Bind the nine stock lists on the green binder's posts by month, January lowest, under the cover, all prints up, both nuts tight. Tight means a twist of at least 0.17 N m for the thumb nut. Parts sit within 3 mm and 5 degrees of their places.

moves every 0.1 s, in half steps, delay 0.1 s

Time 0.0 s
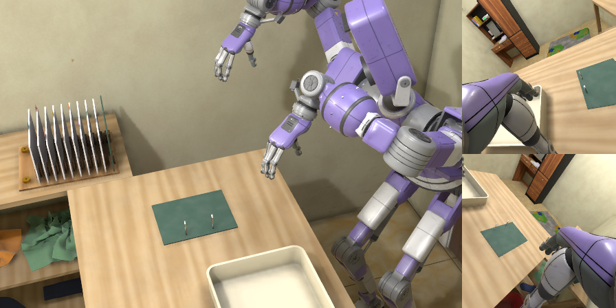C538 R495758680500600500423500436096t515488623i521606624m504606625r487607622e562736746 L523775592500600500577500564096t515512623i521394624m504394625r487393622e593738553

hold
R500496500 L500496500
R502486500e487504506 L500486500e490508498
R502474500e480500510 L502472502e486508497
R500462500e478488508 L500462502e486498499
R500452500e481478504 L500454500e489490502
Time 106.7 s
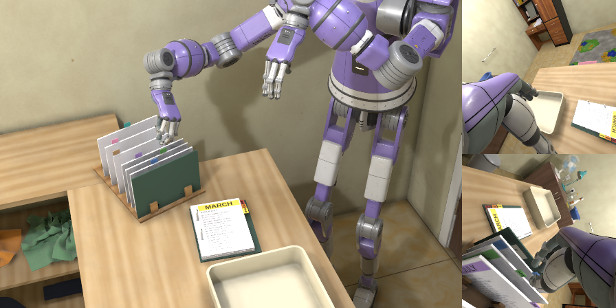C538 R439789639465590475558500419013t515533625i523561625m506561625r490540566e483765722 L520722606500600500548500588096t515512623i521394624m504394625r487393622e593713606

R500520500
R500538500500502500500
R500546500
R500540500500500500500
R500524500
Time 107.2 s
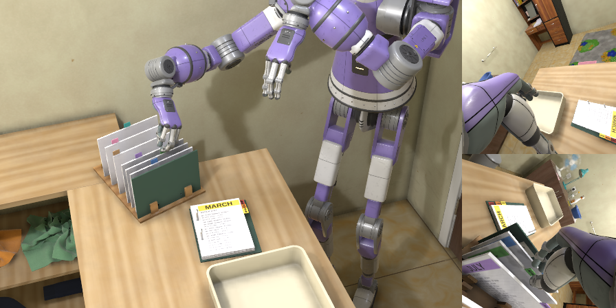C538 R439797639464590475558500418013t515533625i523561625m506561625r490540566e485768722 L520722606500600500548500588096t515512623i521394624m504394625r487393622e593713606

hold
hold
Rt500504500i500498500m500497500
Rt500506500i500496500m500495500
Rt500506500i500496500m500495500
Rt500506500i500495500m500495500
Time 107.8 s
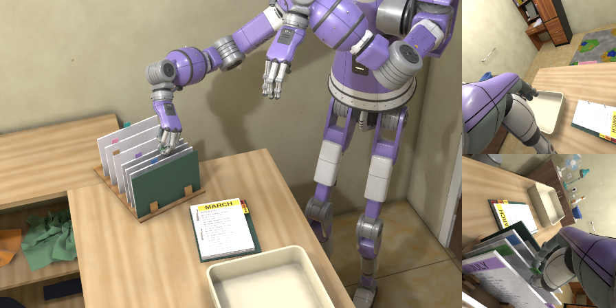C538 R439798639464590475558500418006t515537625i523559625m506557625r490540566e486768723 L520722606500600500548500588096t515512623i521394624m504394625r487393622e593713606

Rt500505500i500495500m500495500
Rt500504500i500495500m500495500
Rt500503499i500499500m500499499
Rt501508497i500499499m499498498r500500499
Rt502513495i499497498m499496497r500500497
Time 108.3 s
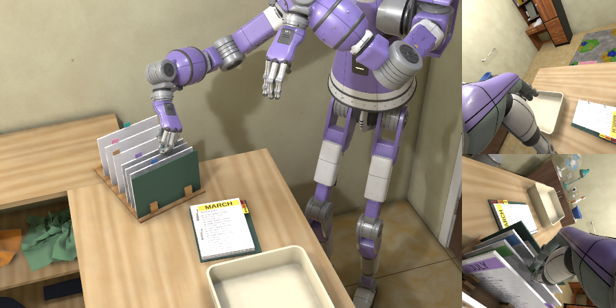C538 R439798639464590475558500418000t515540625i524554626m507553626r490540566e486768723 L520722606500600500548500588096t515512623i521394624m504394625r487393622e593713606

Rt502515494i499494497m499493496
R502498500t501513495r500500497
R506492503r500500497
R512484510
R528486522r500500497
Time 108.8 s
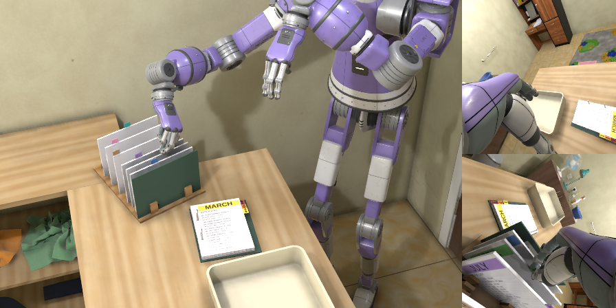C538 R439797639464590475558500418000t515542624i524554625m506554625r490540562e486768724 L520722606500600500548500588096t515512623i521394624m504394625r487393622e593713606

R543492531
R549500534r500501497e524520545
R539504528t501509497i499497499m500495498e522518537
R523510517t500503499i500499500m500498499r500500501
R509510506t500499500i500501500m500501500
